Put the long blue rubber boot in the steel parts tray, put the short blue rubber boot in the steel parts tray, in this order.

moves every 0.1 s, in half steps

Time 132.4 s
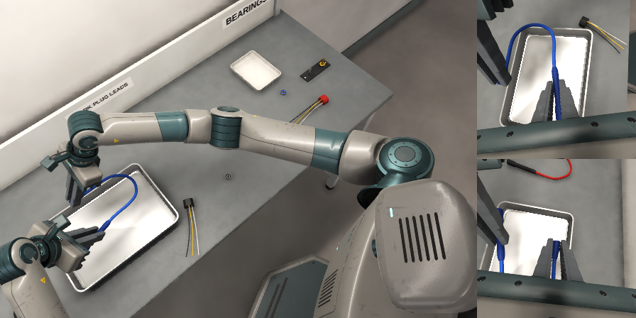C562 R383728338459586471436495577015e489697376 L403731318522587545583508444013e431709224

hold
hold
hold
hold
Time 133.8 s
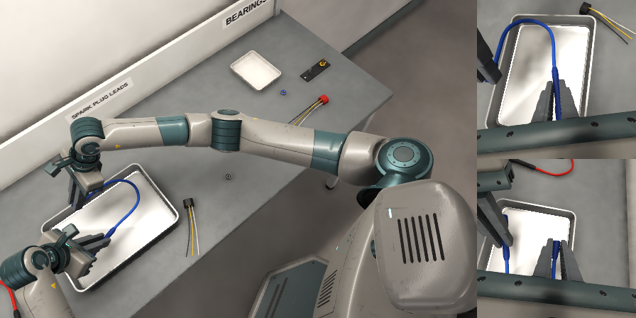C562 R382734337459586471436495577015e490700376 L403745317522587545583508444013e434715222

R503530498 L502582499
R504524499 L503568500
R504518499 L503550500
R504512502 L503534500498500501522
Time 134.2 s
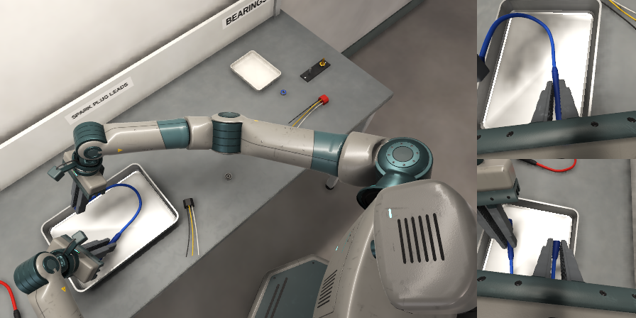C562 R383738337459586471435495576015e490702376 L403756317522587545583508444013e436720220

L503518500
hold
hold
L503500500
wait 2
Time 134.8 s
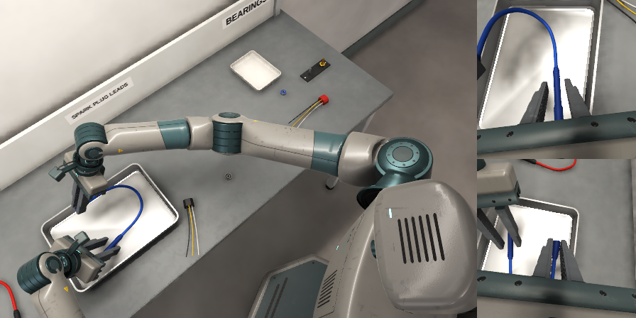C562 R383739337459586471435495576015e491703376 L403758317522587544583508444035e437721220

hold
R503506500 L503478500
R503516500 L502458499e494488509
R504534499 L500430493
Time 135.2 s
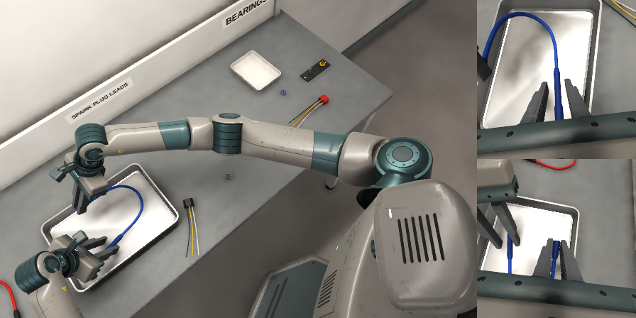C562 R382740337459586471435495576015e491703375 L402755316522587544583508444035e436720221

R504548499 L497414485500500500511
R506562501 L489402476
R504570502 L485400466500500500511
R504568502 L482408459
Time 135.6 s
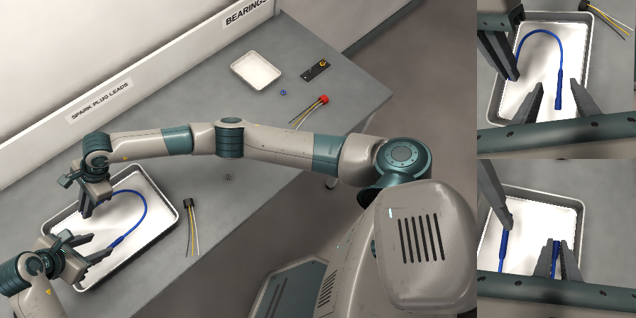C562 R383749337459587471435495576015e492708375 L401742313522587544583508444056e433714219

R503556500498502501500 L481420454500500500504
R504542499 L483440460
R504528499500502500519 L487458469
R504516502500500500500 L494476482e493478490
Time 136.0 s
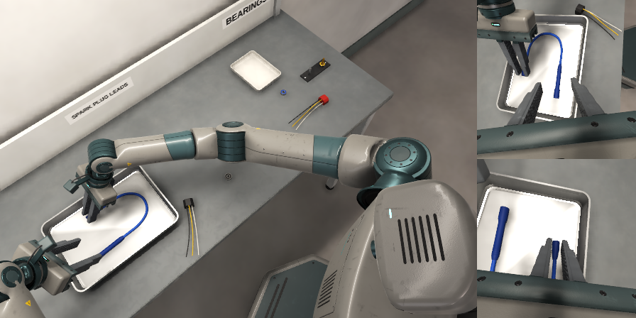C562 R383757337459586471436496577033e493712374 L397731306521587545583508444060e431708216

Le495486496
R503502500
hold
hold
hold
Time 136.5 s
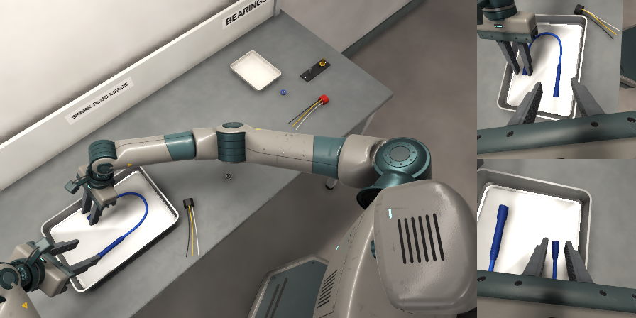C562 R383758337459586471436496577034e494712374 L397730306522587544583508444060e431706215

R504480502
R507460502
R509434506e492476506
R516418508500500500510e493472510
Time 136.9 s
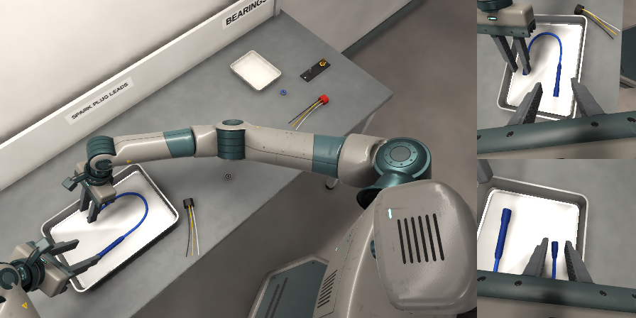C562 R383752338459586471436495577034e493711375 L397730306522587544583508444060e431706215

R523406515
R532402523500500500511
R541410529
R544420530499500498505
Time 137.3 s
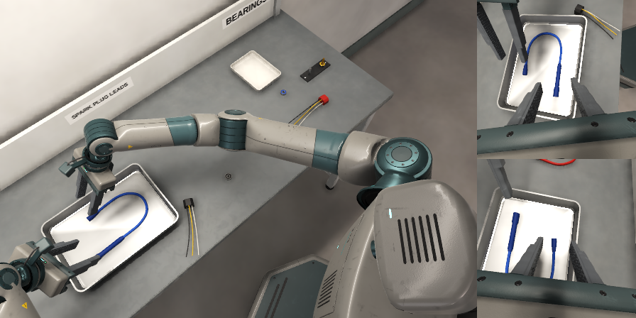C562 R388737341459586471436495577060e494706380 L397730306522587544583508444060e431706215

R541438529
R534454522
R523474515
hold
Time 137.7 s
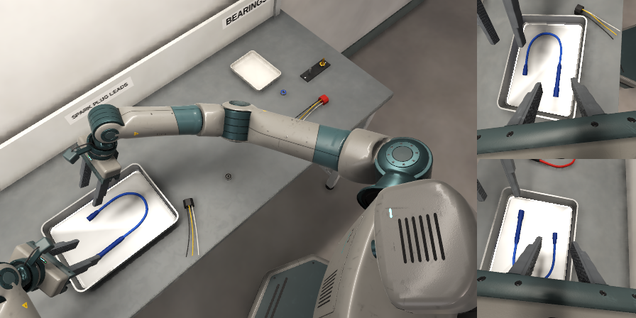C562 R393731345459586471436496577060e496704386 L397730306522587544583508444060e431706215

R508494504
hold
hold
hold
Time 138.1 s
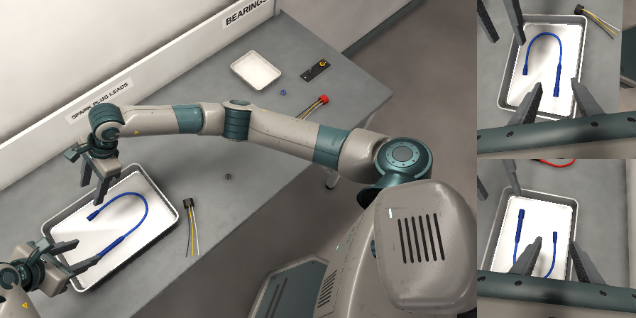C562 R393730345459586471436496577060e497704386 L397730306522587544583508444060e431706215

hold
hold
hold
hold
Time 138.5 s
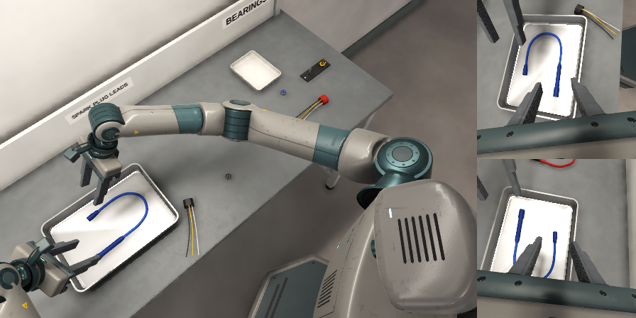C562 R393730345459586470436496577060e497704386 L397730306522587544583508444060e431706215

done
